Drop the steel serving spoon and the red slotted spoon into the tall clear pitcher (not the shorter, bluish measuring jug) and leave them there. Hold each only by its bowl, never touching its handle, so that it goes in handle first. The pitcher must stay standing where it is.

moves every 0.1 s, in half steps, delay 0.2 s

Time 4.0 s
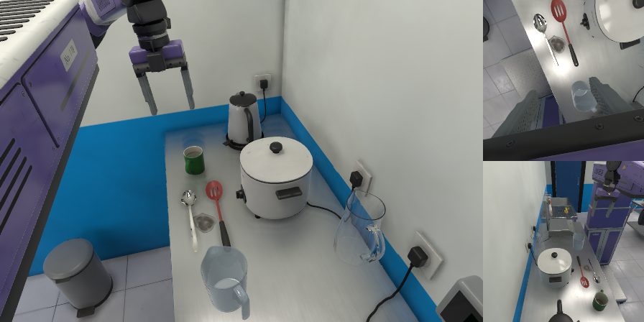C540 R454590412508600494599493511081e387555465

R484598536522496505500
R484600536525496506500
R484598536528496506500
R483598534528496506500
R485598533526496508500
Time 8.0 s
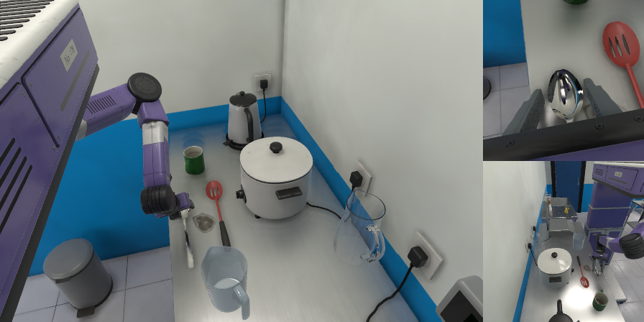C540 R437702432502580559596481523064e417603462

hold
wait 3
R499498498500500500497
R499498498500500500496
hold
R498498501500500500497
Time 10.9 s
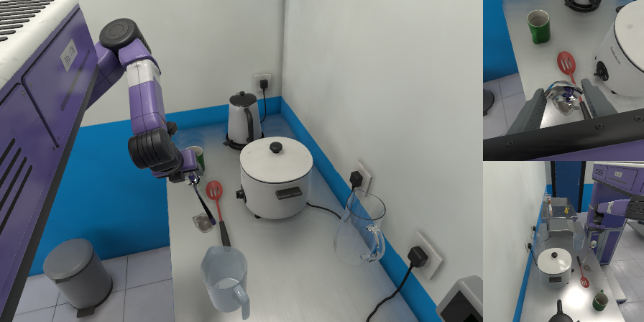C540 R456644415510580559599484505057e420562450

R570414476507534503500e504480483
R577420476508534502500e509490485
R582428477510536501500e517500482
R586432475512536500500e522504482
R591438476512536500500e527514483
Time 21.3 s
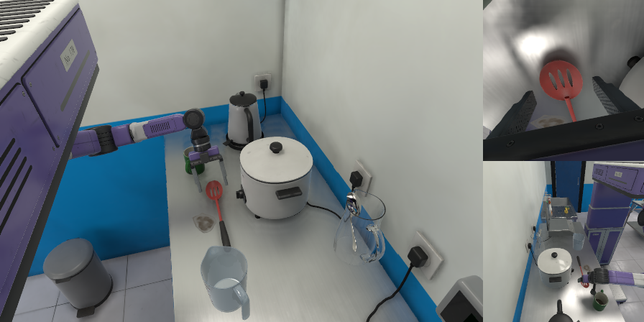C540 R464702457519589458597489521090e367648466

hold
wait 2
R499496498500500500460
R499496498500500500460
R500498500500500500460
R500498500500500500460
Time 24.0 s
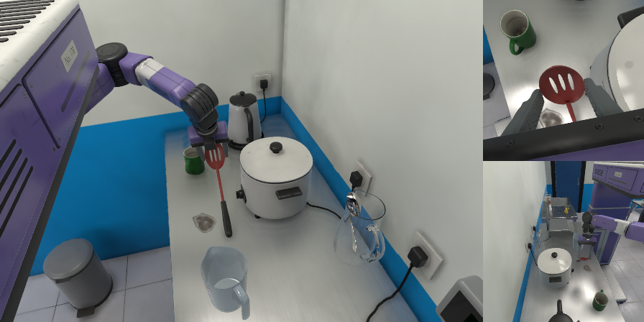C540 R471652445502591540599493511065e400582470

R522428479533514503500
R525424475530518503500
R529422470529522501500
R535420469526526500500
R538420467521530499500
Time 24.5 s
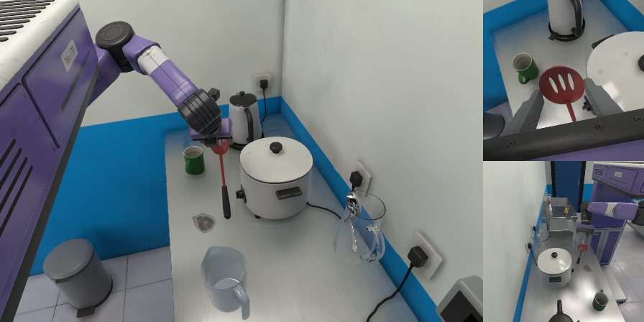C540 R477633440506575566600496495065e415565457

R543420464518532498500e507462470
R547420462515534498500e509482480
R551420457511536495500e507494489
R555422456510536494500e506496491
R561422455508536495500e508498490
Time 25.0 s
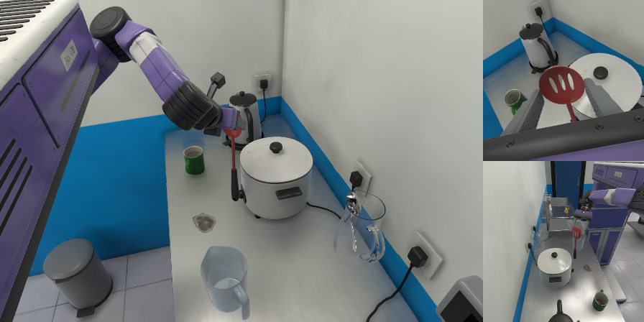C540 R489612430528562573594498466065e419555447

R565426453507536496500e512504493
R569430452505536497500e509502492
R574432452503538498500e505492490
R578436452501538497500e508496490
R581440452501538497500e520520495
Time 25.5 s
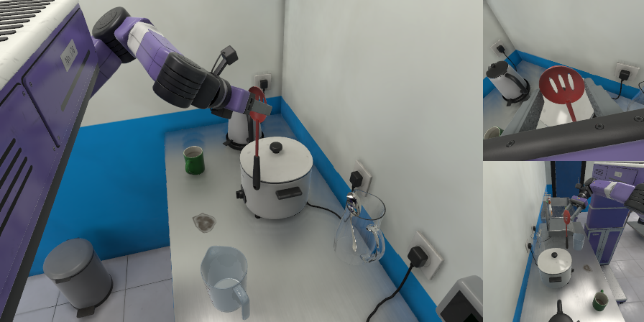C540 R507592418553557563577499436065e422554445

R585448455501538497500e527534495
R589452457501538497500e535544492
R591456457501538497500e535538488
R596464462501538497500e529524482
R598466465500536496500e527516476
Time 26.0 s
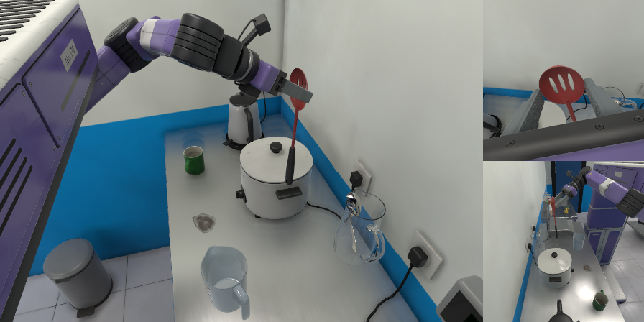C540 R531577405572556540550499413065e428560442

R600470468498534497500e536520466
R602476472499530498500e544526454
R601482477499524498500e547522443
R597486485501516497500e545514432
R584490491501510497500
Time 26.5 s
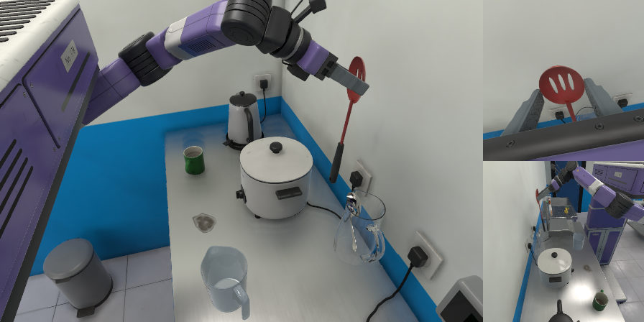C540 R556570398581556518523498403065e438566432

R571494493499506498500
R556496498499504498500
R541496498
R525496499
hold
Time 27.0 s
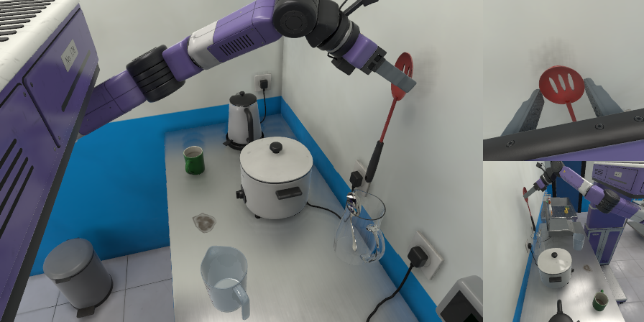C540 R578569396583555510513498401065e448567413

hold
hold
hold
hold
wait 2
R494510499
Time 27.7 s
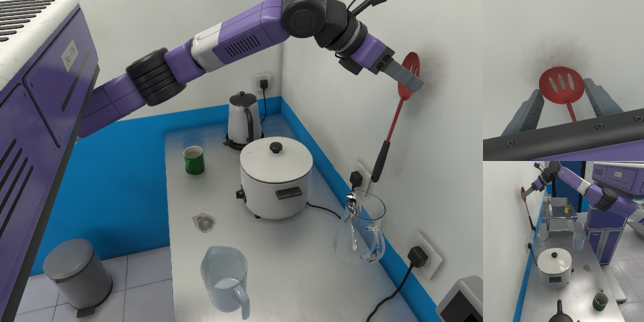C540 R582569396583555510513498401065e450567408

R493526500
R492546505
R492560505499500498500
R490574506498500497500
R489584505497500495500e492560559
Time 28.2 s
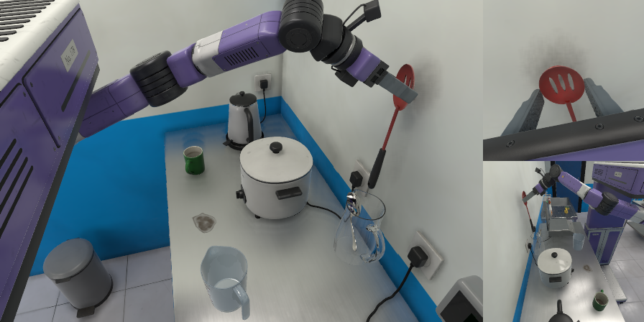C540 R581577397583555510514498401065e449570413

R487590506497500495500
R489590505497502495500
R488590507497500495500
R490590506497500495500
R489588505497500495500e489568528
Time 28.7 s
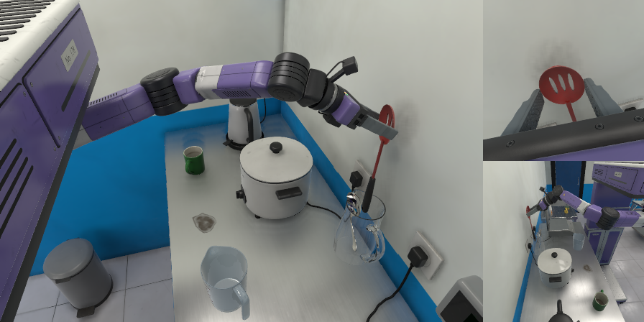C540 R578601398586551509513495401065e446585429

R489588505497500495500
R490578506
R490566504498500497500
R492556503
R492544503
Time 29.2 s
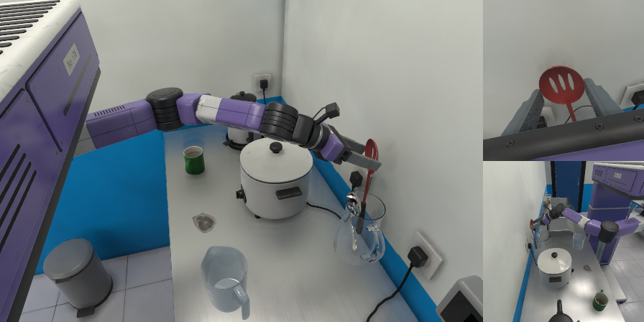C540 R576623400588548508513492401065e443602436

R494530501
R494520501
R496510500
hold
hold
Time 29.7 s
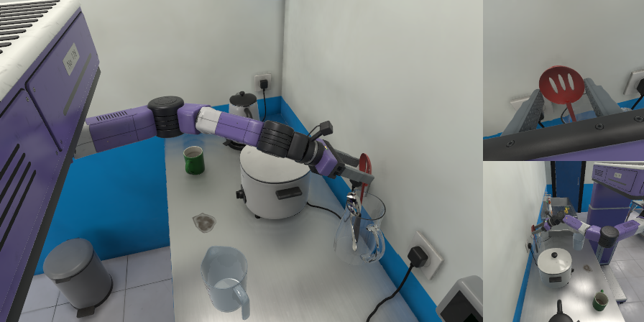C540 R575636401588547507513491401065e441610438

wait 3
R497496499499500498500
hold
hold
R499494498
hold
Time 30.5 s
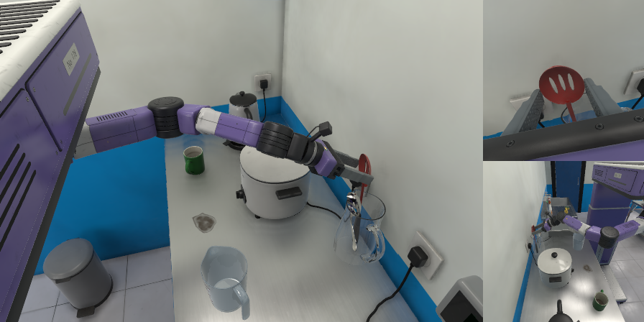C540 R575636401588547507513490401065e441610439

R499496498500500500540
R497496499500500500540
R496496498500500500540
R496498498500500500526
hold
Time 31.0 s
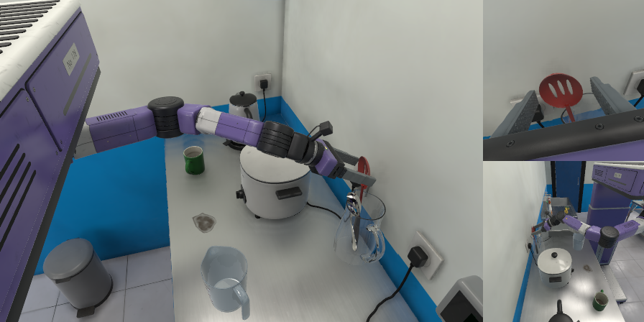C540 R575635401588547507513490401095e441610438

hold
R493492500
R485484498
R475472497
R462462495
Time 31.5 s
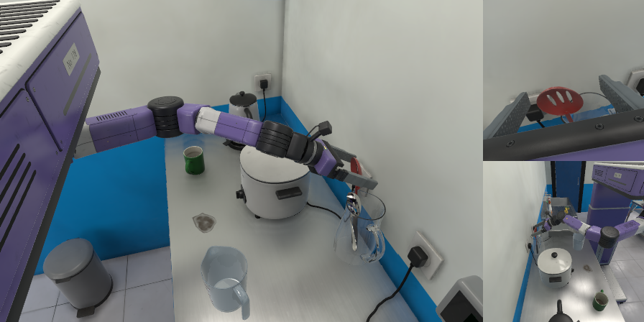C540 R574635401588547507513490401110e441610439

R451452497
R445442494
R443440495
R445444494
R452452495
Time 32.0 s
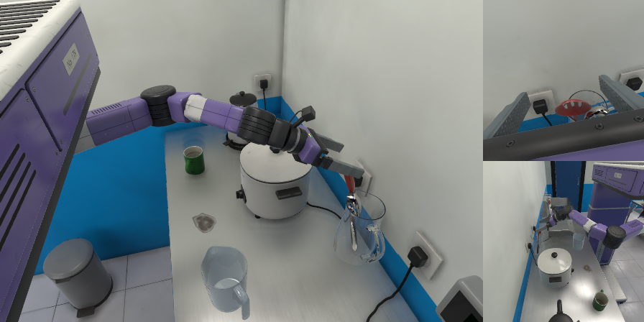C540 R564625400588546507513490401110e436605446

R462460495e489484516
R470468497
R477476498
R486484497
hold
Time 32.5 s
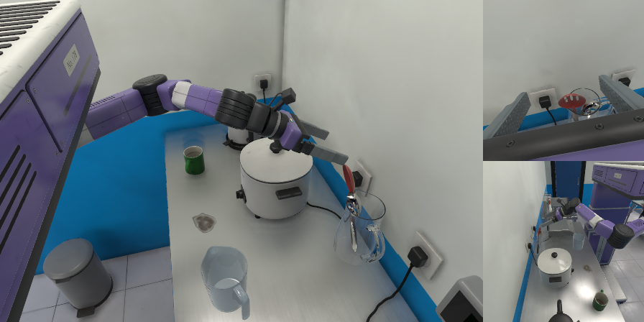C540 R552613399588547507513490401110e431599451

R497496499
hold
hold
hold
hold
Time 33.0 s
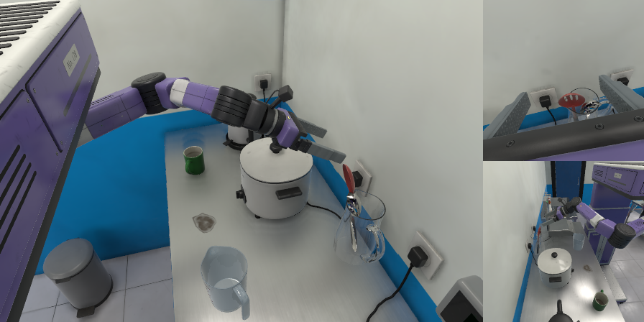C540 R551612399588547507513490401110e430598452

hold
hold
hold
hold
hold
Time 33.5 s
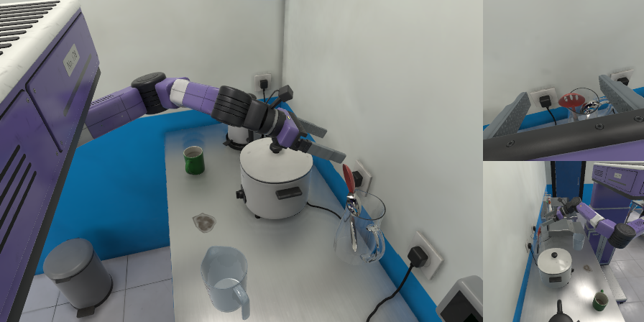C540 R551612399588547507513490401110e430597452

done
